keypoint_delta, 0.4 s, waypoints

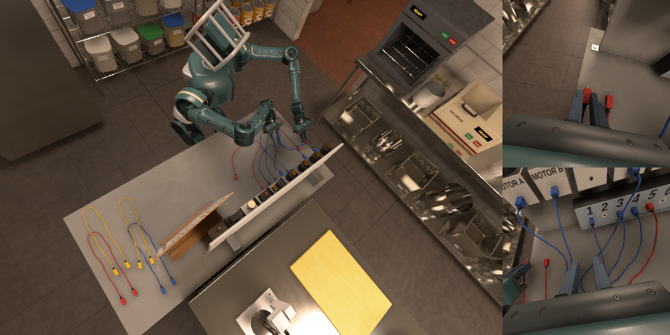R 364 1134 680, 47 68 -57, -78 1 -63, 24. L 571 1224 760, 46 68 -57, -78 0 -63, 13. Base. Camera 1267, 17 90 40, 98 -19 0

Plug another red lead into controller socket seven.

R530490519500500502500500502 L540470550510500508490500492 B500500500
